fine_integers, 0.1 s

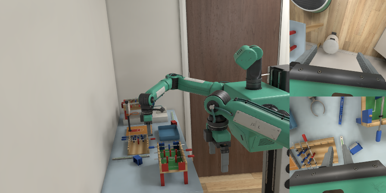R 596 -188 917, 0 0 -100, 5 100 0, 24. L 396 436 1072, 0 0 -100, 0 100 0, 110. Base. Camera 665 1195 1550, -4 -96 -28, -99 7 -9
59616,-18831,91673,-860,-31381,-24,2431,39552,43572,107154,9,-31391,35,11000,0,0,0

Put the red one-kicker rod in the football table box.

62030,-23846,89815,-864,-31380,66,2431,39539,43553,107161,11,-31399,13,11000,-7,15,2
